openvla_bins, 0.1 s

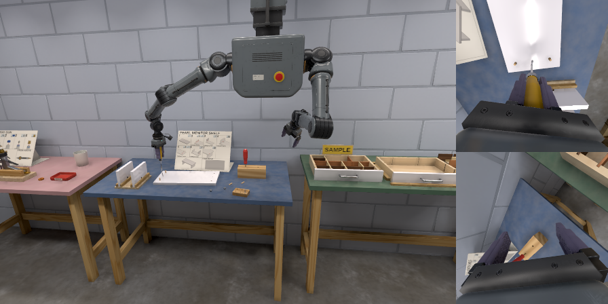R 394 -77 1701, -9 63 77, 57 67 -47, 94. L -458 27 1783, 2 94 33, -40 31 -86, 27. Base. Camera 748, -4 -95 -32

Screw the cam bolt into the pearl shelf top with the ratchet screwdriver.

128 128 128 128 128 128 255 128 128 128 129 161 140 1 128 128 128
